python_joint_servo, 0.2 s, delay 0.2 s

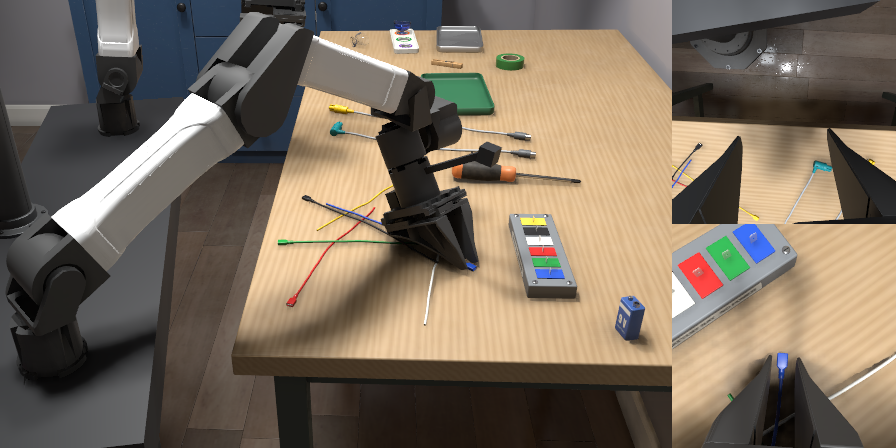R joints 33 64 53 62 120 -94, 553 -127 815, 28 -42 -87, -80 -60 3, 21. L joints 4 5 97 84 90 1, 285 286 992, -11 2 -99, 5 100 1, 75. Camera 283 -933 1369, 10 85 -51, 99 -13 -2
right.servo_j([0.576, 1.124, 0.927, 1.082, 2.096, -1.649])
right.gripper.move(0.021)
left.servo_j([0.066, 0.088, 1.693, 1.468, 1.579, 0.017])
left.gripper.move(0.075)

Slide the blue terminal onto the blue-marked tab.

right.servo_j([0.577, 1.125, 0.931, 1.065, 2.101, -1.649])
right.gripper.move(0.015)
